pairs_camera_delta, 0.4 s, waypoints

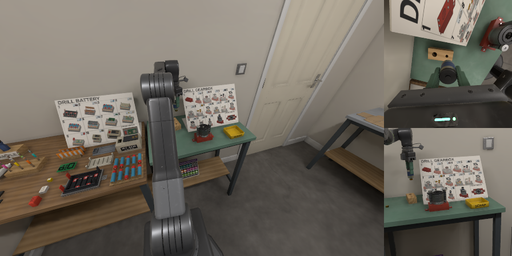R -108 -159 852, 0 81 59, 65 45 -61, 37. Base. Camera 1427, 0 -80 -59

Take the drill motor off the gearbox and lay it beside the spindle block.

position x=-33 y=+8 z=+66 rotation rx=+0.3 ry=+16.9 rz=+13.0 grip=-10 | base forward=+0 left=+0 turn_left=+0.0
